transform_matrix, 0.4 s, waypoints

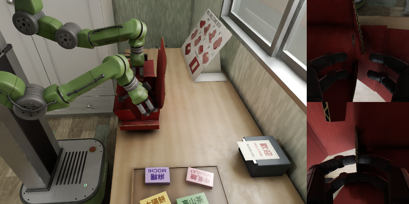R 542 -109 65, 53 0 -85, 1 100 0, 0, tips 18 -8 130, 18 6 130, -18 6 129, -18 -5 129. L 477 140 61, -1 0 -100, 1 100 0, 36, tips 18 26 131, 18 -26 131, -18 -26 131, -18 26 131. Base. Camera 500 -739 646, 5 76 -65, 100 -6 0
right matrix: -0.846 0.006 0.533 0.542 0.005 1.000 -0.003 -0.109 -0.533 0.000 -0.846 0.065; gripper: 0.000; thumb: 0.018 -0.008 0.130; index: 0.018 0.006 0.130; middle: -0.018 0.006 0.129; ring: -0.018 -0.005 0.129
left matrix: -1.000 0.010 -0.009 0.477 0.010 1.000 0.003 0.140 0.009 0.003 -1.000 0.061; gripper: 0.036; thumb: 0.018 0.026 0.131; index: 0.018 -0.026 0.131; middle: -0.018 -0.026 0.131; ring: -0.018 0.026 0.131
base: 0.000 0.000 0.000

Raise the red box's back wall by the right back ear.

right matrix: -0.848 0.005 0.530 0.541 0.005 1.000 -0.002 -0.108 -0.530 0.001 -0.848 0.060; thumb: 0.018 0.000 0.126; index: 0.018 -0.009 0.120; middle: -0.018 -0.009 0.120; ring: -0.018 0.008 0.121
left matrix: -1.000 0.012 -0.006 0.477 0.012 1.000 0.003 0.141 0.006 0.003 -1.000 0.042
